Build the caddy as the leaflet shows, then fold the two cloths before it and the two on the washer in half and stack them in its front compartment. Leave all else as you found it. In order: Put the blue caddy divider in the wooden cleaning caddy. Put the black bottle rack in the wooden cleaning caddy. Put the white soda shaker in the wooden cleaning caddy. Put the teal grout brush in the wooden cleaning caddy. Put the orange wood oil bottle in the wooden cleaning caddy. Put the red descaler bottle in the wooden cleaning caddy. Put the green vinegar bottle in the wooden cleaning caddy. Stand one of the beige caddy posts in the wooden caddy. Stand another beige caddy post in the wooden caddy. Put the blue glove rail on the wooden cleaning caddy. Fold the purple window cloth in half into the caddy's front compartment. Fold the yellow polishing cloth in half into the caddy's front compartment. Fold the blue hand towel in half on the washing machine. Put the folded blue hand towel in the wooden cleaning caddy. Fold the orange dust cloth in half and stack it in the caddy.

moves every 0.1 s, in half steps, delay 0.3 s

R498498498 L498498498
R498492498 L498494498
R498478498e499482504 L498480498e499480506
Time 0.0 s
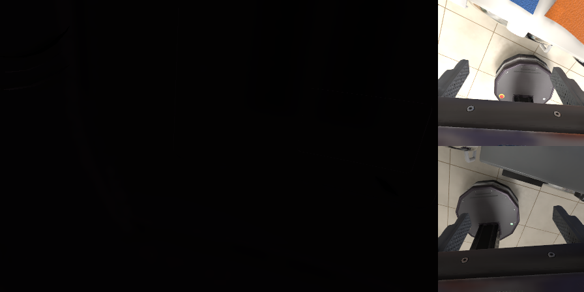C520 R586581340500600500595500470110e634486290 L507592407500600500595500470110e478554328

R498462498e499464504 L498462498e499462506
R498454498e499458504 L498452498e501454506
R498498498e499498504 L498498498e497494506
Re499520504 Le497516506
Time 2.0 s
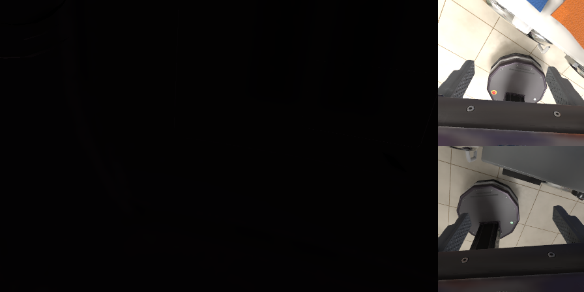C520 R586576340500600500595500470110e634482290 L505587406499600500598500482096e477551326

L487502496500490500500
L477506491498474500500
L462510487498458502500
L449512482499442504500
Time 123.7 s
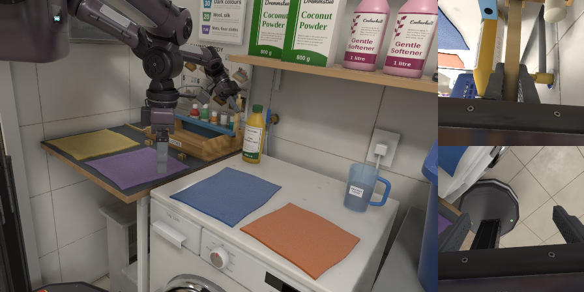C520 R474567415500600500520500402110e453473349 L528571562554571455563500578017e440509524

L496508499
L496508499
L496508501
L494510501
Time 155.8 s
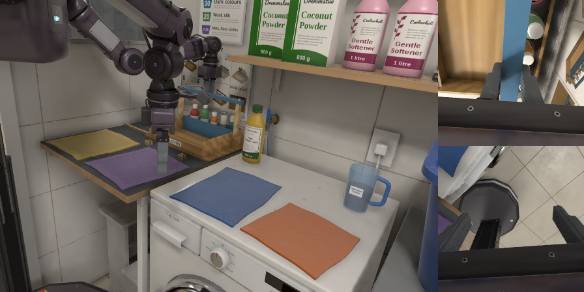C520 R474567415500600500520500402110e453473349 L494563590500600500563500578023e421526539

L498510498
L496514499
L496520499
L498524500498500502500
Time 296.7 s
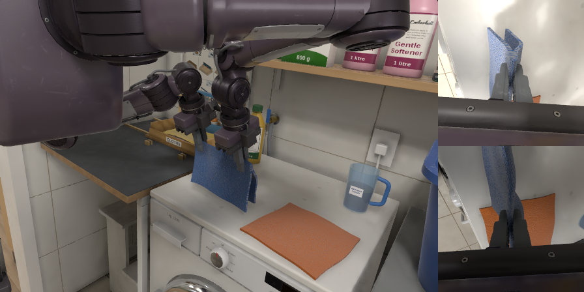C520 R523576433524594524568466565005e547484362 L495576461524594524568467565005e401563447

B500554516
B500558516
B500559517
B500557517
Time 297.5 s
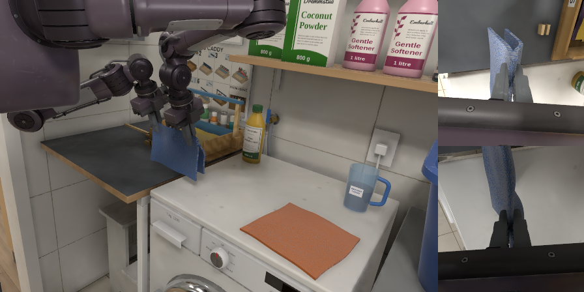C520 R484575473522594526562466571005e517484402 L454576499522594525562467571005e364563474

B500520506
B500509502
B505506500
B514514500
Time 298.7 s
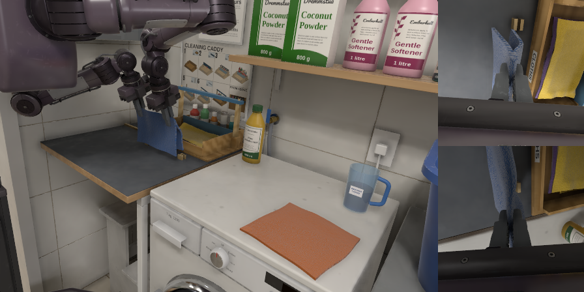C520 R463576519521594526559466574005e497484447 L432576544521594526559467573005e342563512

hold
hold
hold
hold
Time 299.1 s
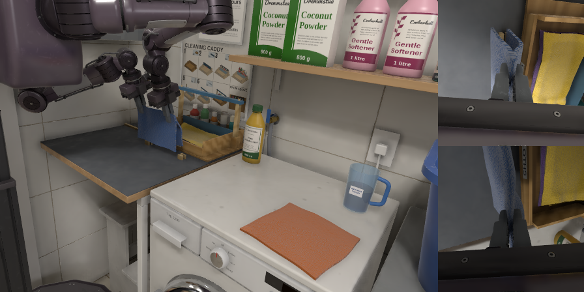C520 R463576526521594526559466573005e496484458 L431576551521594526560467573005e340563524

hold
hold
hold
hold
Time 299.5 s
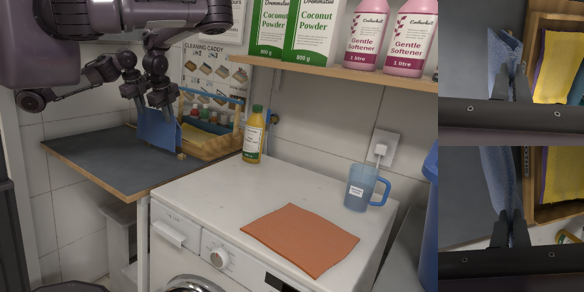C520 R463576525521594527559466573005e495484457 L432576550521594526559467573005e340563523

hold
hold
hold
hold
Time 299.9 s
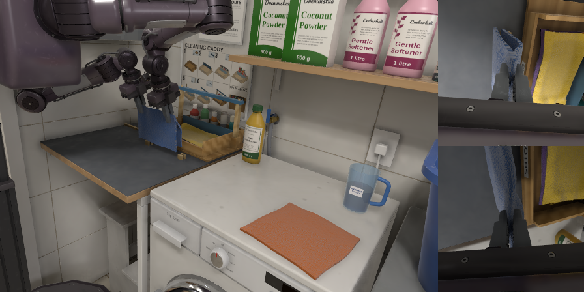C520 R462576525521594527559466573005e495484458 L431576550521594526559466573005e340563524

hold
hold
hold
hold
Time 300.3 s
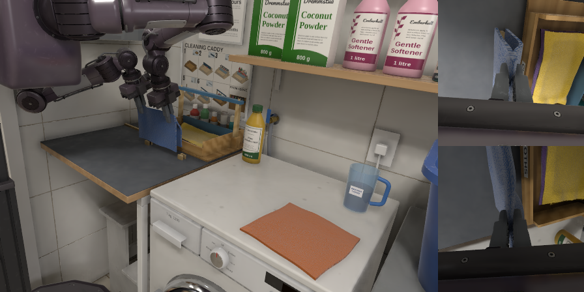C520 R463576525521594527559466573005e495484458 L432576550521594526560467573005e340563524

hold
hold
hold
hold
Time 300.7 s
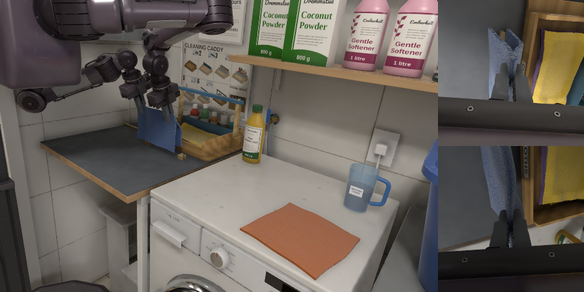C520 R463576525521594527559466573005e495484458 L432576550521594526560467573005e340563524

hold
hold
hold
hold
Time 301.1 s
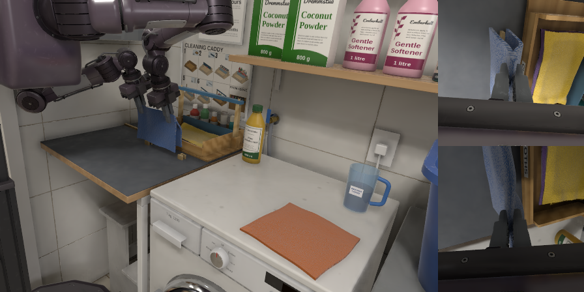C520 R463576525521594527559466573005e495484458 L432576550521594526560467573005e340563524

hold
hold
hold
hold
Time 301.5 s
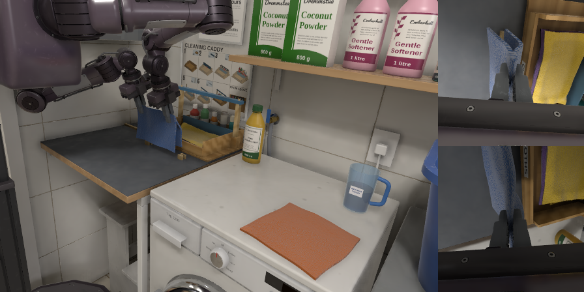C520 R463576525521594527559466573005e495484458 L432576550521594526560467573005e340563524

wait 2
R503500504 L503498504
R507500509 L509500509
R514502512 L516500514
R520502517 L520500517502500498500
R525502521 L525502521
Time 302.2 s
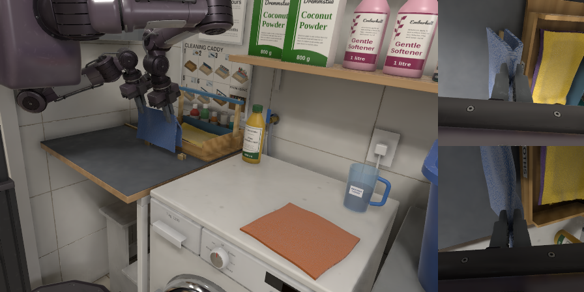C520 R463576526521594527559466573005e495484458 L432576551521594526560467573005e340563524

R527502525502500498500 L528502527
R530502526 L530502528502498498500
R530502526 L528504529
R528502529502500498500 L528502529502500498500
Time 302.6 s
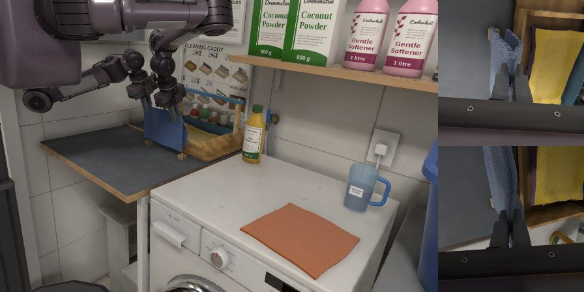C520 R468577530521594527559466573005e495484458 L438577555521594527560466573005e345563524

R528504529 L528504529
R528506527502500498500e495502511 L528506527504500497500
R526510527504500497500e494500515 L526510529
R524512529e494506515 L524512529501500496500
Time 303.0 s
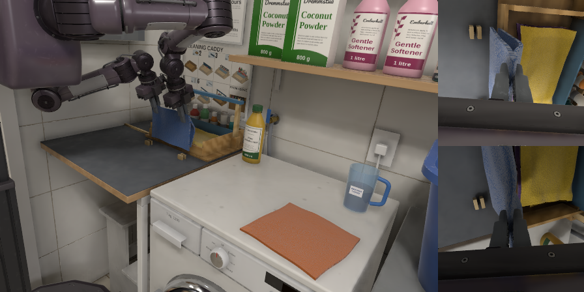C520 R475578537522594527559465573005e495485459 L445578562522594527559465573005e352561524

R524512529504500497500 L522514529503500496500
R522516529 L522516529
R522518529 L522518529
R522518527503500496500 L520520528502500498500
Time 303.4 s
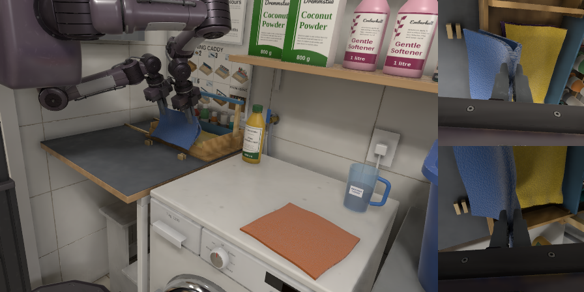C520 R482580544523593528559463572005e494486461 L451580569523593528559463572005e357560525

R520520526 L520520526
R517524524 L519522524504500497500
R517524524 L517524524
R517526524 L518526526
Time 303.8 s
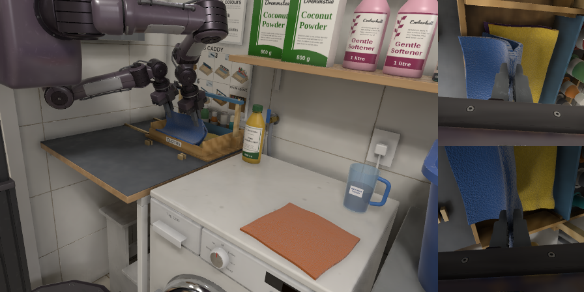C520 R488586551525592530558461571005e492490466 L457586576524593529558462572005e363558525

R519526524 L517528524
R517528524 L517526522
R517526522 L515526522
R517524522 L515524522
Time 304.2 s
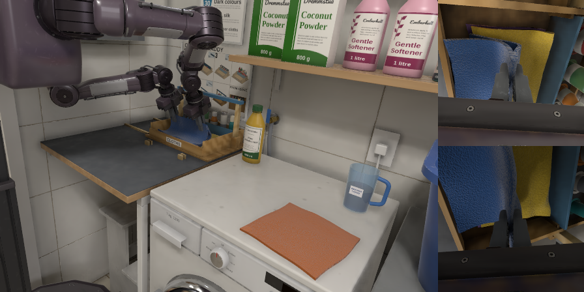C520 R492591556525592530558461571005e490493469 L461591581524592530558461571005e366556526

R515520522 L515520522
R513516519 L513514521
R512510515 L512510517
R509508511 L508510511
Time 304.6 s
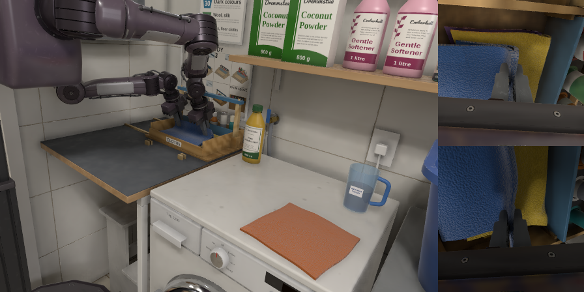C520 R496597561525592530558461571005e487498474 L465597586524592530558461571005e371553526

R505508507 L505508507
R503504504
L498502502
hold
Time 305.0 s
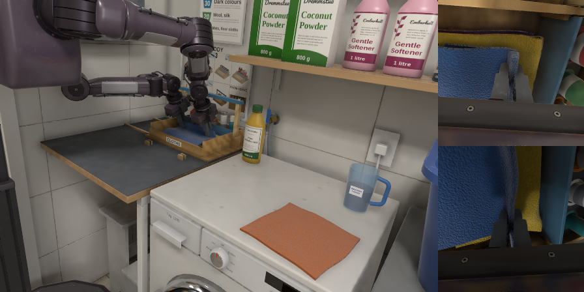C520 R499599564525592530558461571005e484500477 L468599589525592530558461571005e375550528

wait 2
R498494498 L498494500
R498484498502498500500e502490502 L498484498
R498476498e502482502 L496478499
R497474496e504486497 L496476499
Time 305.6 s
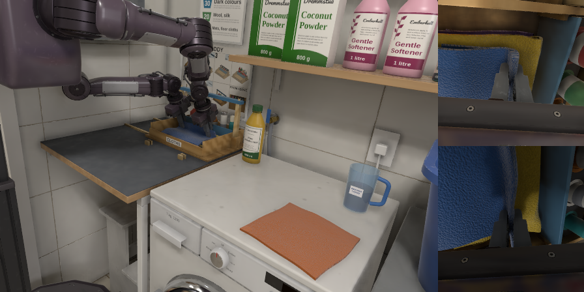C520 R499599565525592530558461571005e484500477 L468599590525592530558461571006e376550528

R497478496 L496476499
R496484497 L496484497
L496490499
hold
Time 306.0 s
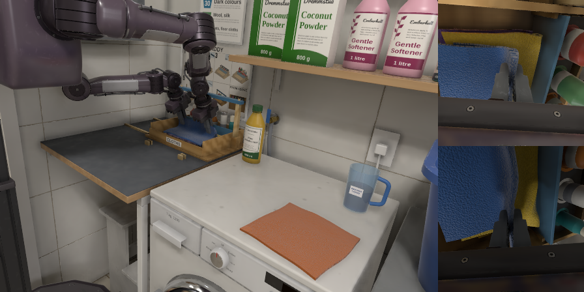C520 R499595565525592531558460572005e485497476 L468595590525592531558461571005e375550528

hold
L498498498498500500500
L498498498
hold
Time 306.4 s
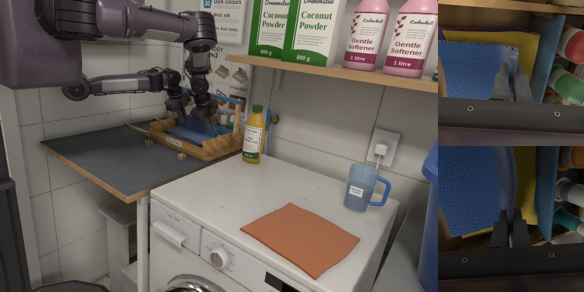C520 R499594565525592531558460572005e486496476 L468593590525592531558460571005e375551529

R498498498500502500535 L496498499500500500535
hold
hold
L498500500
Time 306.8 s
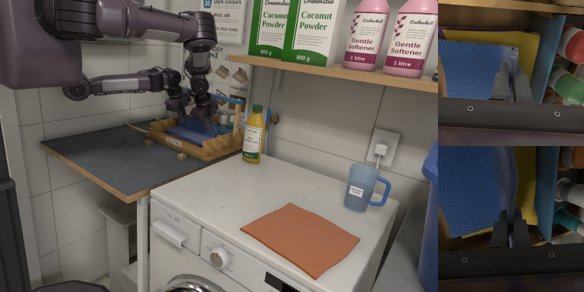C520 R499594565525592531558460571005e486496476 L468593589525592530558461571005e375550529

hold
hold
hold
hold
